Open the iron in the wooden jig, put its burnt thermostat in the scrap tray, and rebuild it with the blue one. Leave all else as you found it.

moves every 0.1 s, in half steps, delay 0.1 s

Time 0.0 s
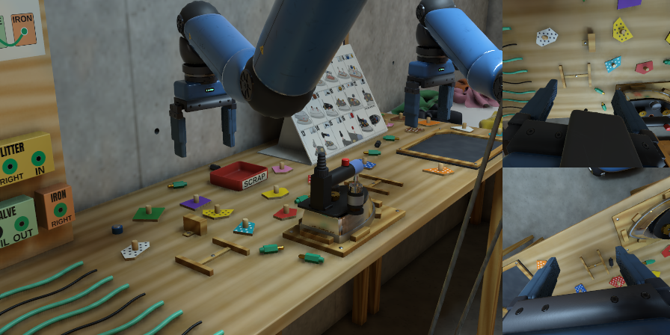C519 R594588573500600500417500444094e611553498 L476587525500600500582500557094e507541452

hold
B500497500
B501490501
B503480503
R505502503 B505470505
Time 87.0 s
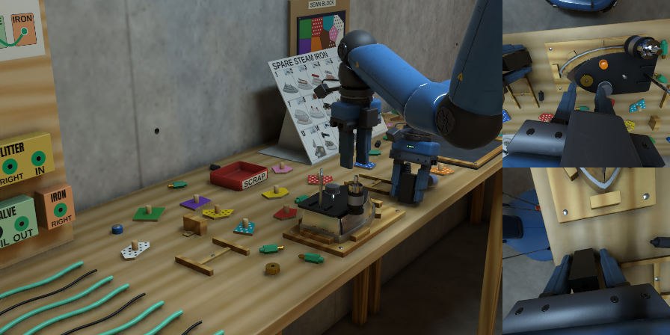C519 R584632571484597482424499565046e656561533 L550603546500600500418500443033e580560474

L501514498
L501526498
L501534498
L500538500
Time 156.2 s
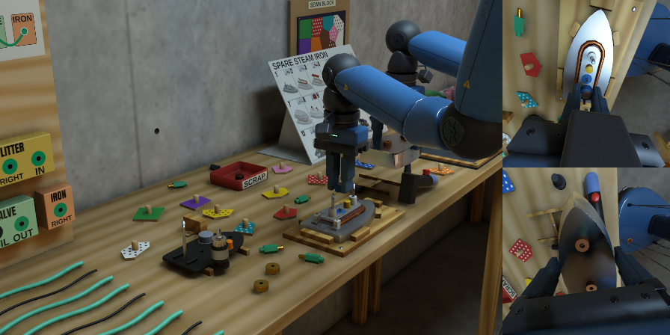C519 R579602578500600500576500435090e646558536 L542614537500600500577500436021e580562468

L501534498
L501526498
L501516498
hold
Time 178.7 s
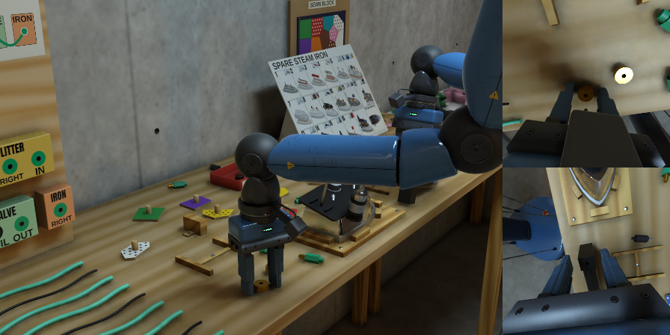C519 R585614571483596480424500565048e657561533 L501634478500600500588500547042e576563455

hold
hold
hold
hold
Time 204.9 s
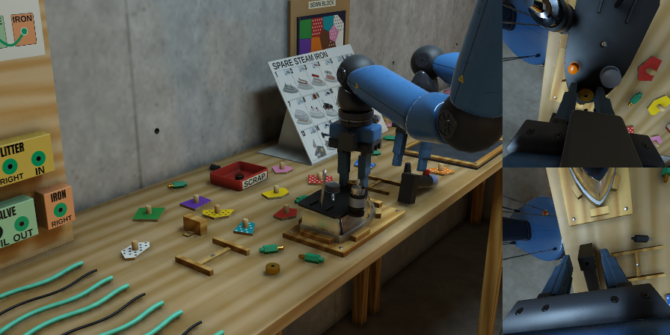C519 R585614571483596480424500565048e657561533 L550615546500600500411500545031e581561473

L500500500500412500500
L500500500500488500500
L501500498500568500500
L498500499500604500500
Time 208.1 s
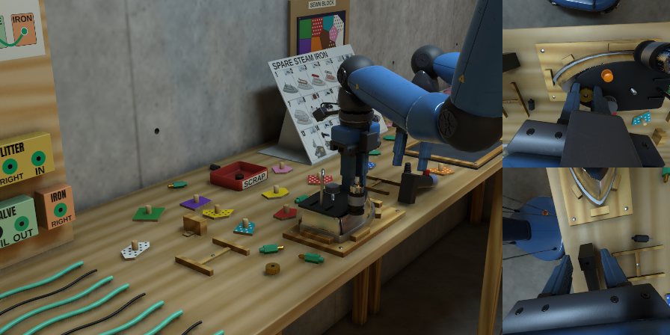C519 R585614571483596480424500565048e657561533 L550615546500600500419500442026e581561473

hold
hold
L500498500
hold
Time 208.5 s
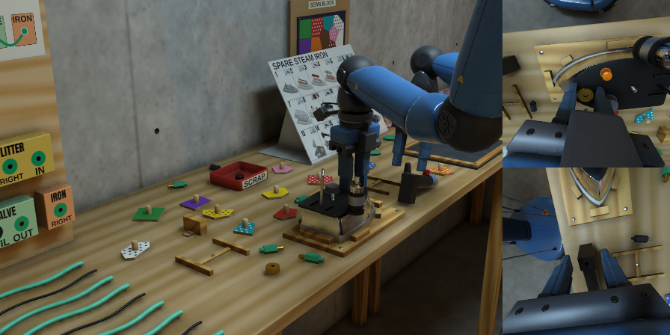C519 R584614571483596480424500565048e657561533 L550615546500600500418500443031e581561473

hold
hold
L500500500500454500500
L501500498500406500500
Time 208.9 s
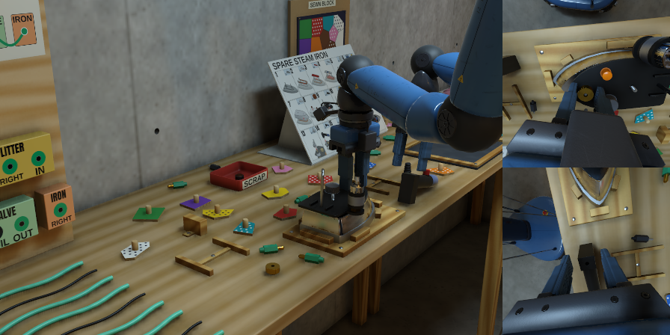C519 R585614571483596480424500565048e657561533 L550615546500600500420500439031e580561473

L501498498500390500500
L500498500500390500500
L500500500500390500500
L500500500500390500500
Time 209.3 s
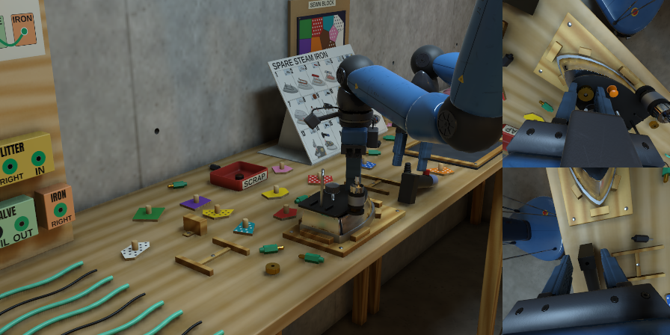C519 R585614571483596480424500565048e657561533 L550615546500600500491500400031e580561473

L500500500499390502500
L500500500499390502500
L500500500500392500500
L501500498500390500500
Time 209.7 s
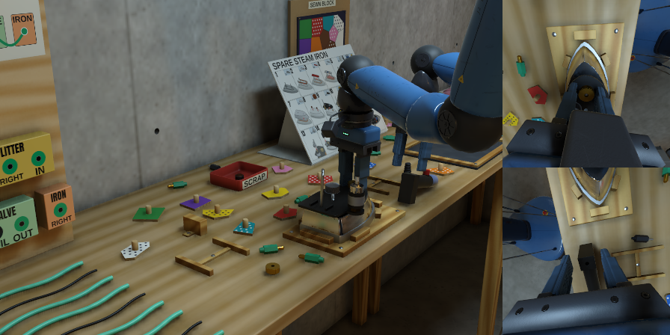C519 R585614571483596480424500565048e657561533 L550615546500600500567500426031e581561473

L501500498500390500500
L500498500500390500500
L500498500500390500500
L500500500500390500500
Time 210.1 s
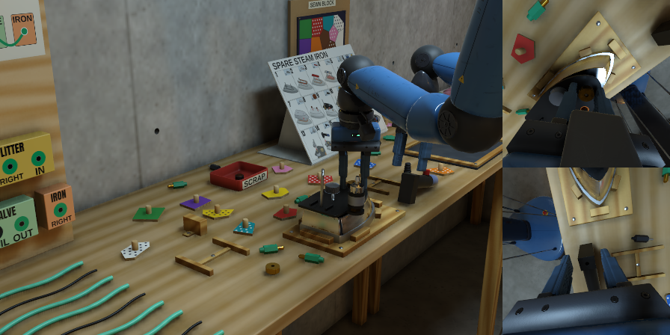C519 R585614571483596480424500565048e657561533 L550615546500600500600500501031e581561472

L500500500500390500500
L500500500500390500500
L500500500500390500500
L500500500500390500500
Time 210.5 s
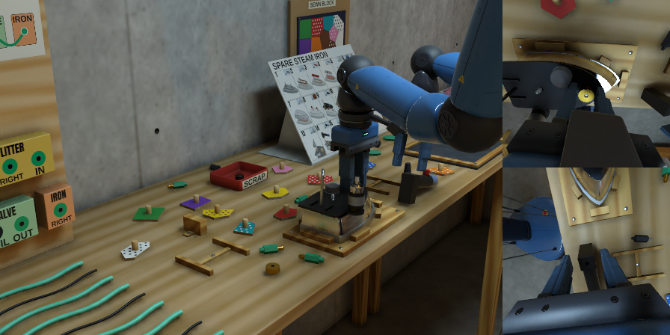C519 R585614571483596480424500565048e657561533 L550615546500600500566500575031e581561473

L500498500500390500500
L500498500500390500484
L500500500500390500500
L501500498500398500500
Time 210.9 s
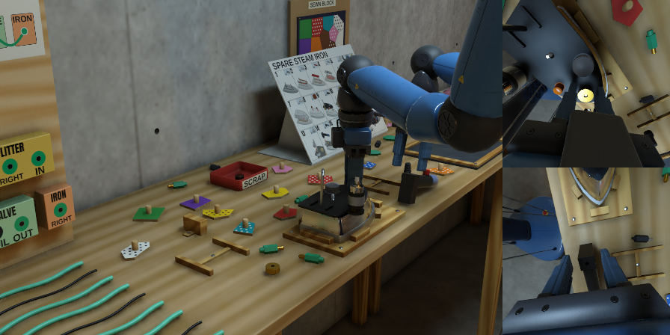C519 R585614571483596480424500565048e657561533 L550615546500600500489500599031e581561473

L501498498500436500500
L500500500500478500500
hold
hold
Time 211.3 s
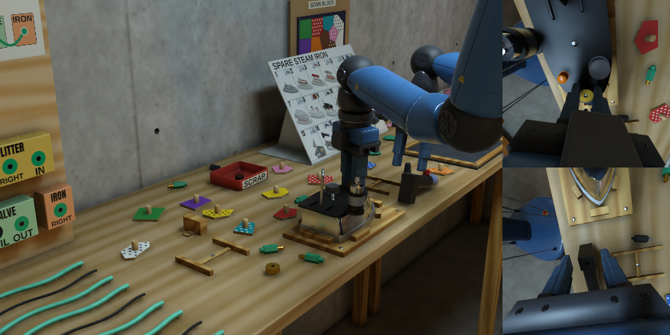C519 R585614571483596480424500565048e657561533 L550615546500600500452500588023e581561473

hold
L502500501500500500490
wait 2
L500500500500546500500
L500500500500594500500
L500500500500608500500
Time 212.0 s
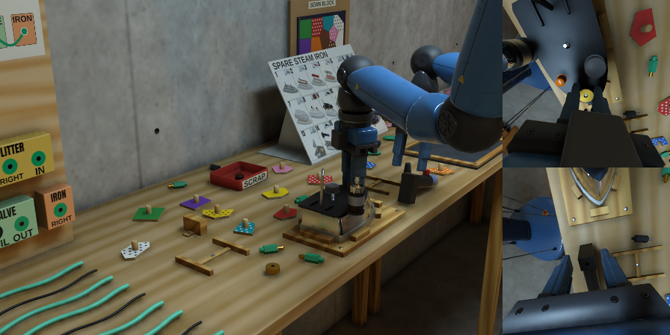C519 R585614571483596480424500565048e657561533 L550615546500600500474500597023e581561473

L502500501501610498500
L500500500501610498500
L501500498500606500500
L501500498500580500500
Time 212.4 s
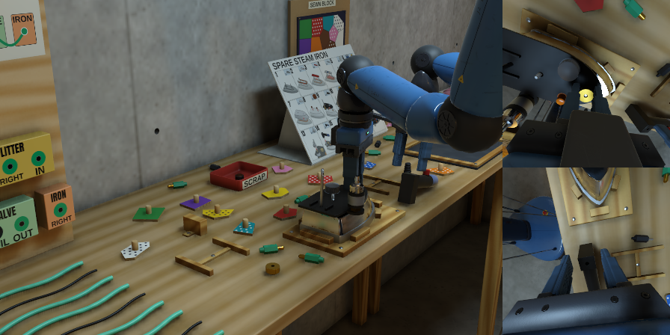C519 R585614571483596480424500565048e657561533 L550615546500600500554500584023e581561473

L501498498500552500500
L501498498500538500500
L501500498500536500500
L501500498500536500500
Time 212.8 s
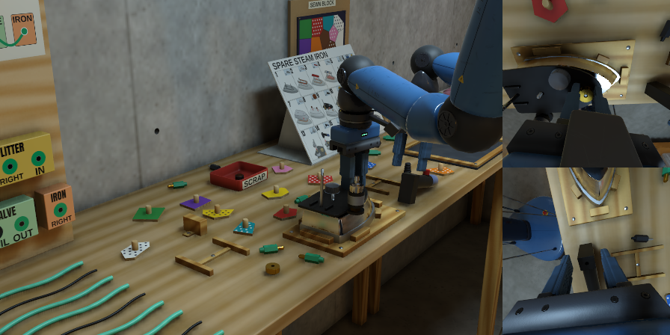C519 R585614571483596480424500565048e657561533 L550615546500600500583500556023e581561473

L501500498500542500500
L501500498500568500500
L501498498500594500500
L499498497500606500500
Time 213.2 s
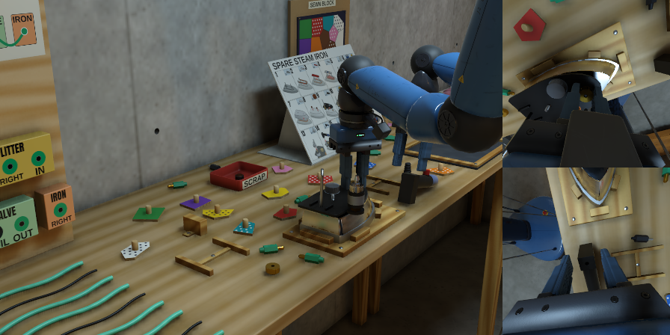C519 R585614571483596480424500565048e657561533 L550615546500600500599500515023e581561473

L499498497500610500500
L499498497500610500500
L498498499498610499500
L498498499498610499500
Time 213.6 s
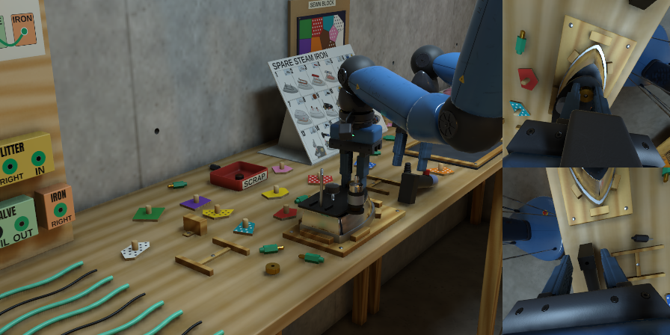C519 R585614571483596480424500565048e657561533 L550615546500600500578500437023e581561472

L498498499500606500500
L498498499500580500500
L500500500500496500500
hold
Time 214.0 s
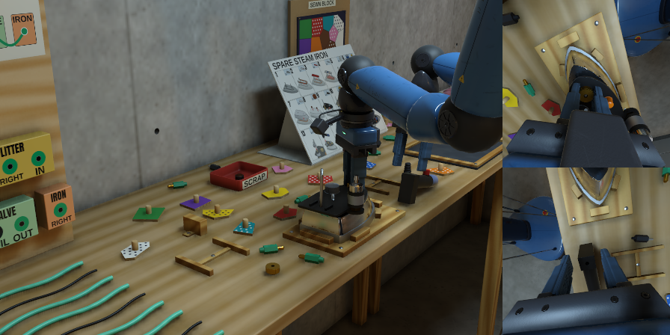C519 R585614571483596480424500565048e657561533 L550615546500600500528500404023e581561473

hold
hold
hold
L500500500500500500510
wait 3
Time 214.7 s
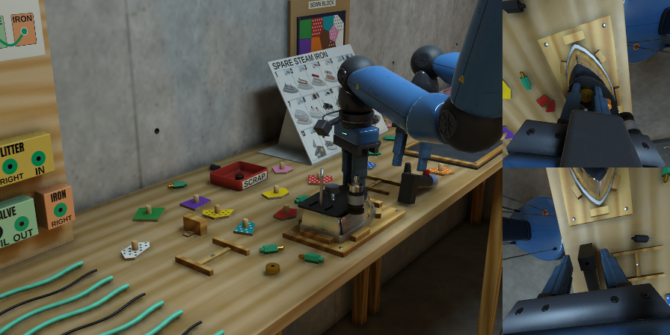C519 R585614571483596480424500565048e657561533 L550615546500600500539500408022e581561473

hold
hold
L500498500
L500492500
L500482500
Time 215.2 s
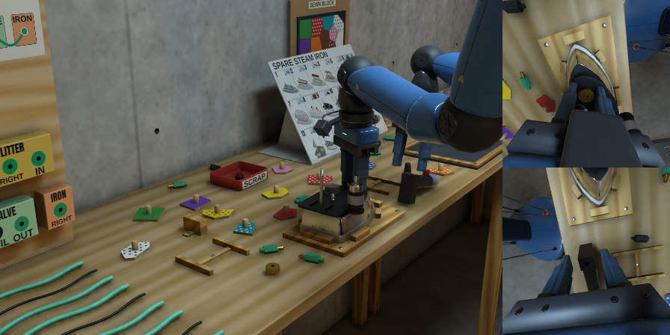C519 R585614571483596480424500565048e657561533 L550615546500600500539500408032e581561473

L497468498500496500500
L492460494500492500500
L476462486500476500500
L455472474500454500514
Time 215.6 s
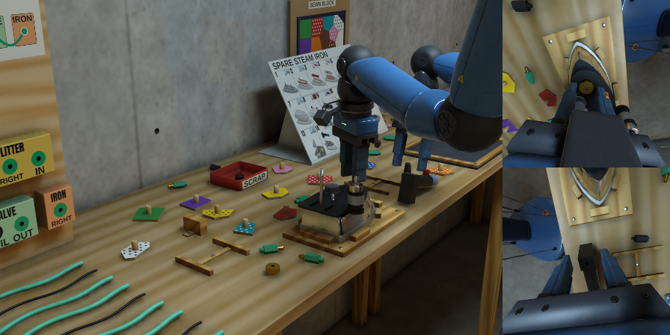C519 R585614571483596480424500565048e657561533 L549609546500600500542500409032e580561473

L434486462500432500500
L416496453500416500500
L406500446498408499500
L404500445498404499500
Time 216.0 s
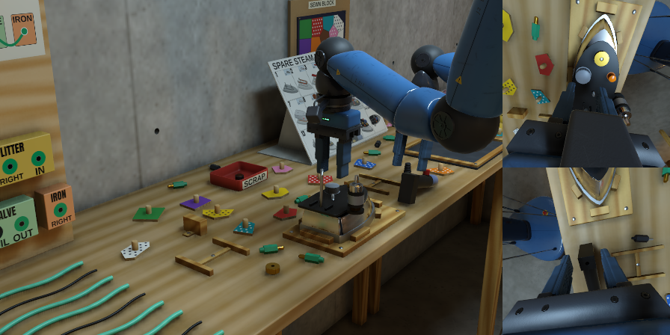C519 R585614571483596480424500565048e657561533 L536605538500600501579500439045e577560471

L406500446499404502500
L407500445499404502500
L422508437499404502500
L440518431499404502500
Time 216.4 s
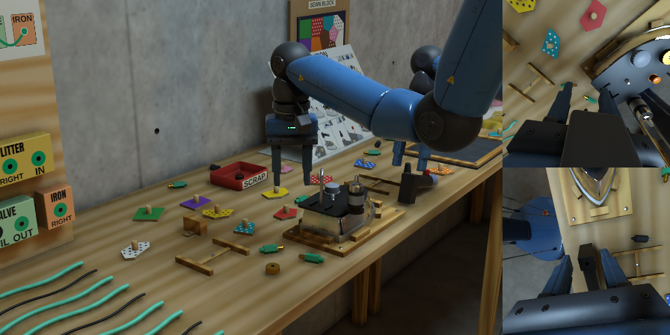C519 R585614571483596480424500565048e657561533 L514606526501600500600499508046e570559470

L467532420499402502500
L488542410499402502500
L501546409500410500500
L504544416500418500500
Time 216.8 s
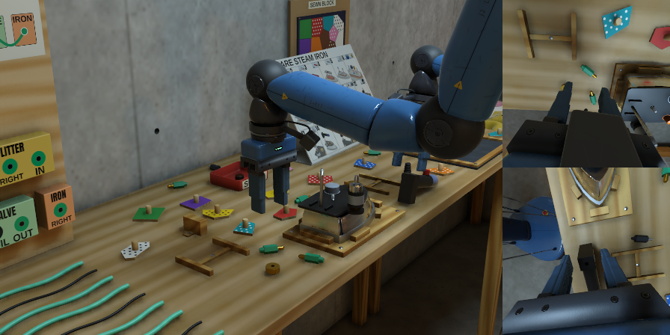C519 R584614571483596480424500565048e657561533 L506612509500600500568500574046e571561464

L505534436499434502500
L504524459497456501500
L502512479498478499500
L500504493
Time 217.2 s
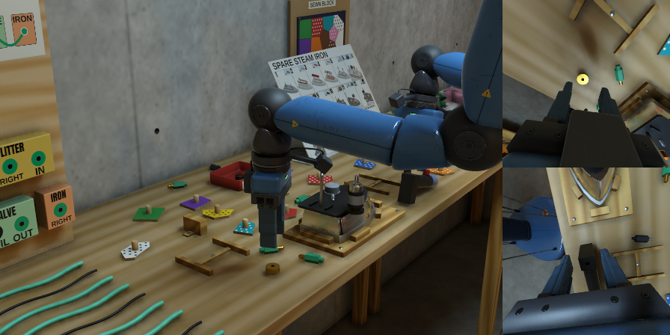C519 R585614571483596480424500565048e657561533 L506620494500600500524500597046e577563458

hold
hold
hold
hold
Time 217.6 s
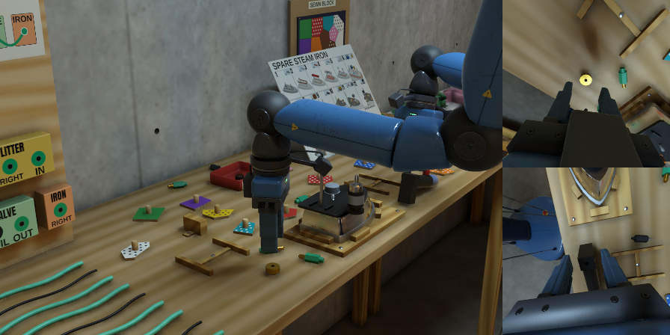C519 R585614571483596480424500565048e657561533 L506620494500600500521500598046e577563457

L500506500500500500496
L500518500
L501530498
L501540498
